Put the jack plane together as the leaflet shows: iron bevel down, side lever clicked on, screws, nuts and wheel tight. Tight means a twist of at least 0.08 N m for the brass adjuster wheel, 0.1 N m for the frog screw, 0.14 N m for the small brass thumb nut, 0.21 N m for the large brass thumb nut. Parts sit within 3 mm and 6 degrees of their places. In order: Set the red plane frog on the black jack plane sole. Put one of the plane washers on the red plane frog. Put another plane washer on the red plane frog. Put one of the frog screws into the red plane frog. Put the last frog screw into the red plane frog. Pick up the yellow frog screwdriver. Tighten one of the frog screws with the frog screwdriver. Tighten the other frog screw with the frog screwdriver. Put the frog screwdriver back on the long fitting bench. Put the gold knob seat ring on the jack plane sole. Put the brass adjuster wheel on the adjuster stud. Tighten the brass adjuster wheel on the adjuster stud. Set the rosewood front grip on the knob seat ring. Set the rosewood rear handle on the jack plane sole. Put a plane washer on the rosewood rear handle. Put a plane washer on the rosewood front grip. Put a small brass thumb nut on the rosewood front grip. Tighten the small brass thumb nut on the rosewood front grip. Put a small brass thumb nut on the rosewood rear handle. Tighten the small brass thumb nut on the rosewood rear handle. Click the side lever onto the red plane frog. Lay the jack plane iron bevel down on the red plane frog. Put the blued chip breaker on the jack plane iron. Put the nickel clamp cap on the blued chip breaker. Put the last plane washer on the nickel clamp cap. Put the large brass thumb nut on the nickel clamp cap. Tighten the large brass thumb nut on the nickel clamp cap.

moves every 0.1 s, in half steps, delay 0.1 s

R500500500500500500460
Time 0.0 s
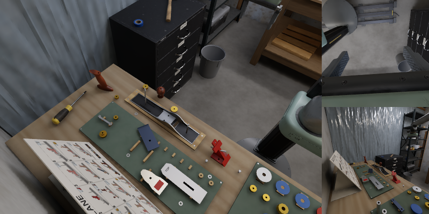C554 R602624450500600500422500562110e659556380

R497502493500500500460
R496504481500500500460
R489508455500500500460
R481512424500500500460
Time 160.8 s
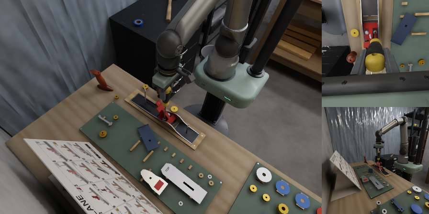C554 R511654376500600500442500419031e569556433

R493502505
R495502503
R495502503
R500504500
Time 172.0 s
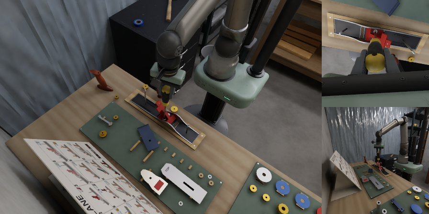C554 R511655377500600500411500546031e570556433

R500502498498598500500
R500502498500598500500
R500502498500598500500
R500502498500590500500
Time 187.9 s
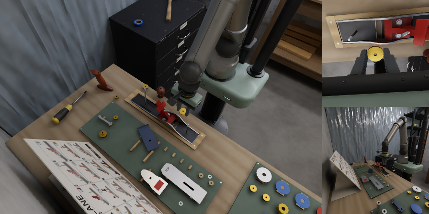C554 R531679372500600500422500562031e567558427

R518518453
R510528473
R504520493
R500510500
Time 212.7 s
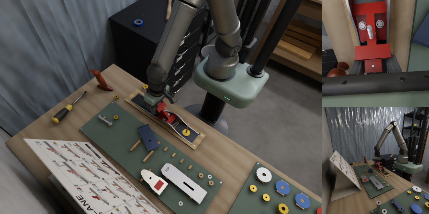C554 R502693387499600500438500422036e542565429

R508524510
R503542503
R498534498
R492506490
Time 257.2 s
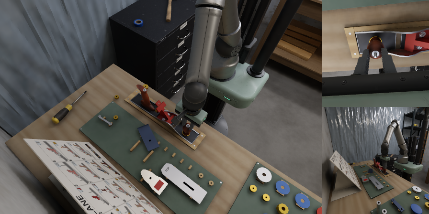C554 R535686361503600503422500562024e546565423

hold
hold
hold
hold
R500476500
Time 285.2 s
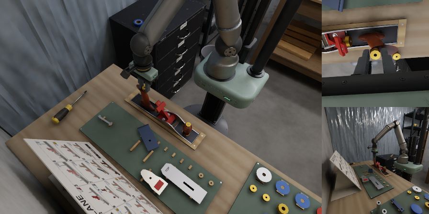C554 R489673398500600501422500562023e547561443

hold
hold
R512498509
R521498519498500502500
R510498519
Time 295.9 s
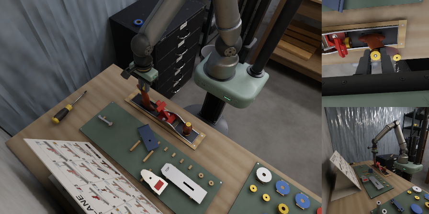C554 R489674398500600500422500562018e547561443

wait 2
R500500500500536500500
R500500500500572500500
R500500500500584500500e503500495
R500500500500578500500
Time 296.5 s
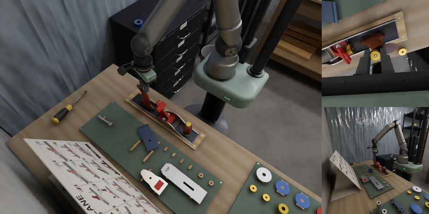C554 R489674398500600500447500585018e548561442

R500500500500548500500
R500500500500518500500
hold
hold
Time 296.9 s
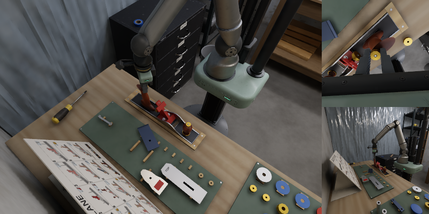C554 R489674399500600500474500597019e548561441

R500500498498502500515
R500500498498502500511
hold
hold
hold
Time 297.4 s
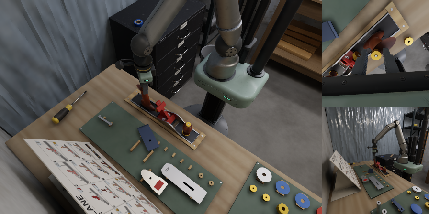C554 R489674398500600499475500597030e548561441

hold
R500476500
R496456499500502500486
R480458488500512500500
R457476472500524498500
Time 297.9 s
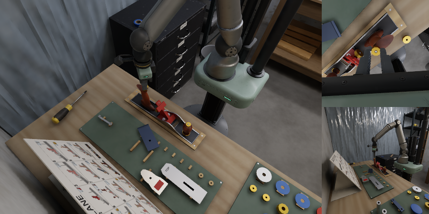C554 R488667398500600499477500597016e551560442

R439502460502536498500
R429522452500542500500
R423532449500544502500
R423532451500546500500
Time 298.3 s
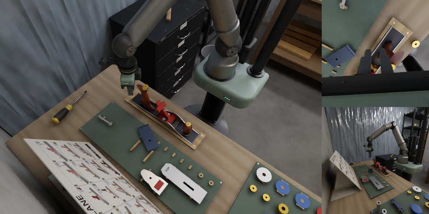C554 R474669389500600500505500600016e539565437

R423532449500546500500
R423534451500544502500
R427534451500546502500e441558459
R432536457500544502500
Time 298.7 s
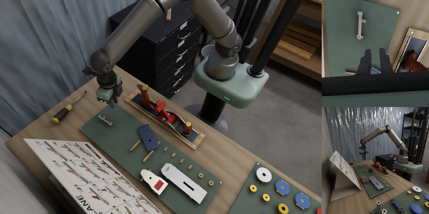C554 R457676378501600500539500592016e524577427

R453548470500528502500
R477554483500510502500
R491542496
R498524500
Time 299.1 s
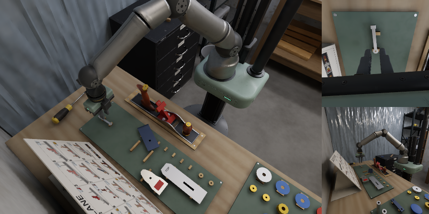C554 R448686372500600500555499583016e515588420

R500510500
hold
R500500500
hold
R500502500
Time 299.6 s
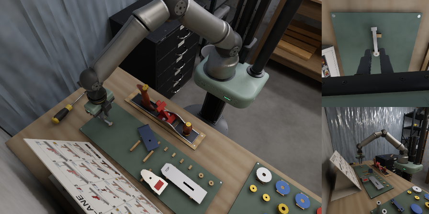C554 R448688372500600500555500584016e514589419

R502520500
R502538500
R500538500
R502528500
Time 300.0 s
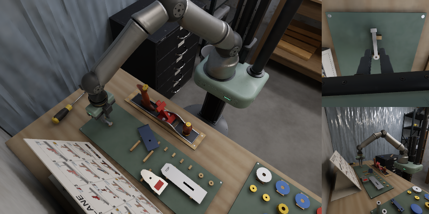C554 R448694372500600500555500584016e513591419

R502518500
R500514500
R500508500
hold
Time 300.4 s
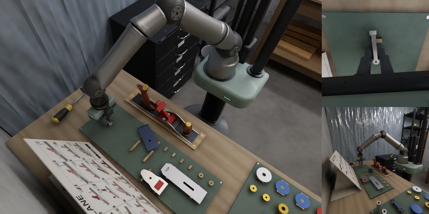C554 R448698372500600500555500584016e511593418

R500500500498500500497
hold
R500500500500500500497
hold
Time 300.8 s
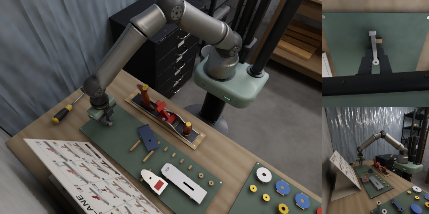C554 R448698372500600499555500584010e511593418

R498500500500500500497
hold
hold
hold
R502470500
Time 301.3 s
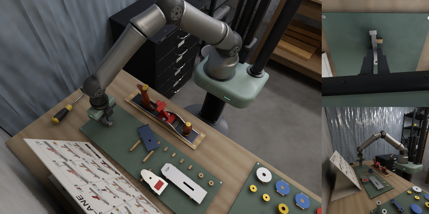C554 R448698372500600500555500584007e511593418

R510440502502500502500
R541436509510502512500
R575452514518504522500e586422492
R593460516520504529500
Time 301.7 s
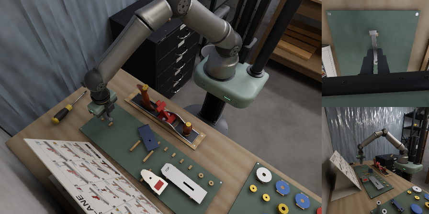C554 R452688373496600503555500583007e518585418

R596466519522504529500
R598470519522504529500
R598470519522504529500
R598468521522506529500
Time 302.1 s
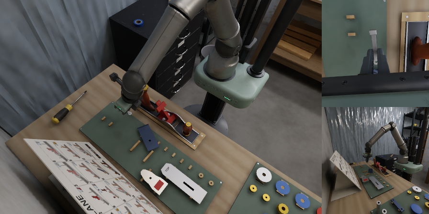C554 R473680377474595519558500582007e541570415

R598466519522506529500
R598466519522504529500
R594470520522504529500
R566490526519504525500
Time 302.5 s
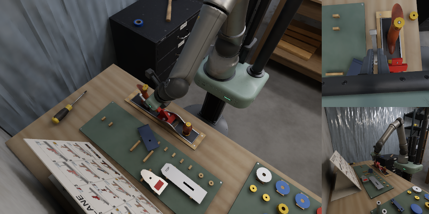C554 R495673381455582534560500580007e560563415

R531512529515504517500
R505522524508502510500
R495518513
R494508507
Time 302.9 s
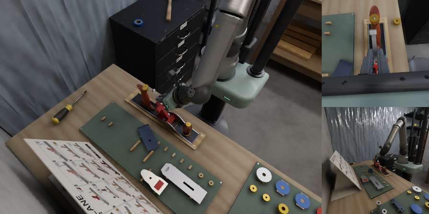C554 R504674386444571543562501579007e565563412

R498502502502502498500
hold
R500500500500500500500
R500500500
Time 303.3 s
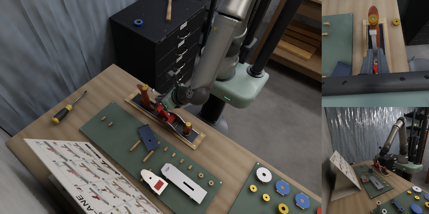C554 R503675387445571544562500578007e564563411

hold
R498504502
R495508503e489502502
R495508505
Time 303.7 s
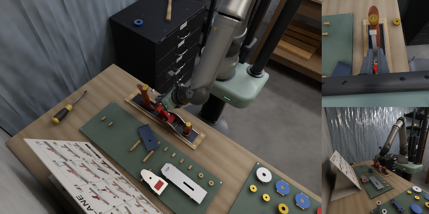C554 R503675387445571544562500578007e564563411

R495506505
R495506503498500500500
R495506503
R495506503
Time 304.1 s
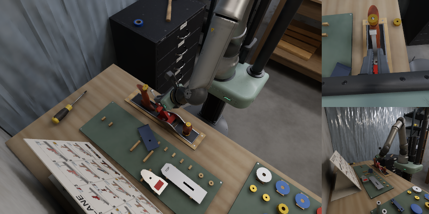C554 R502677388445571543562501578007e562564411

R495506503
hold
hold
R500502502
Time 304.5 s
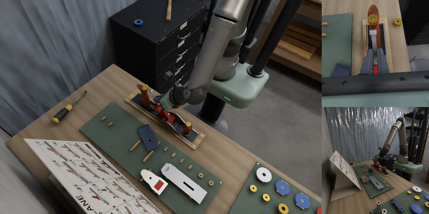C554 R501677389445571543562501578007e562564411

R500500500
hold
hold
R500500500500500500511
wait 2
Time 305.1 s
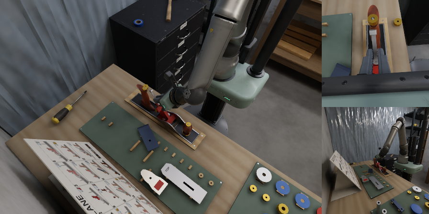C554 R501677389445571543562501578018e562564411

hold
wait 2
R517478485
R534460466498500498540
R541470435492500490500
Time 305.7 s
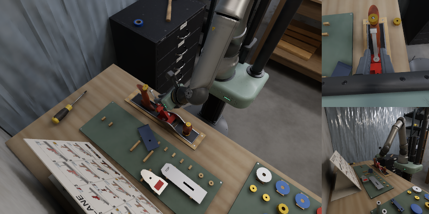C554 R504674386445572543562501578019e563563412

R538492408485500483500
R535506395482500478500
R533512393481500475500
R532516390481500473500
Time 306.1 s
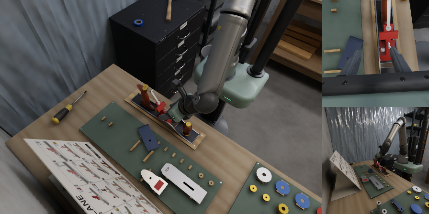C554 R513672366456583534562501578058e564564410

R532516390481500473500
R532514390479500475500
R532514390479500475500
R532514390479500475500
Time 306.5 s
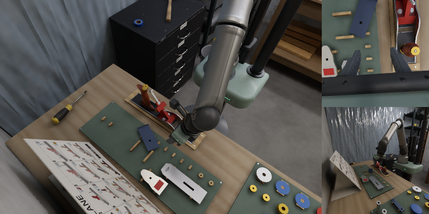C554 R520675341473594521563500578058e559569402

R532514390479500475500e463538461
R534512391479498475500
R531516394481498475500
R524534415484500480500
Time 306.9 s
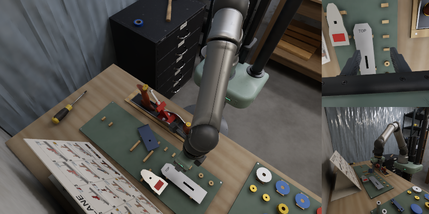C554 R527678317492599507562500578058e552578393

R514552446488500487500
R505546475493500494500
R502530492
hold
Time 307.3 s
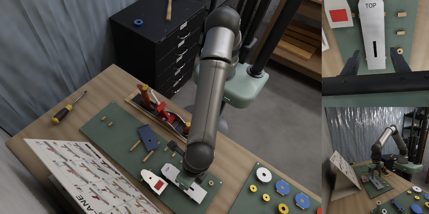C554 R530687307500600500562500578058e548586385

R498504500
hold
hold
R498522502
R498542502
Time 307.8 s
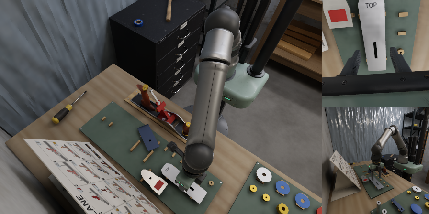C554 R530688307500600499562501578058e548587385

R498544500
R498532500
R498522500
R500518500
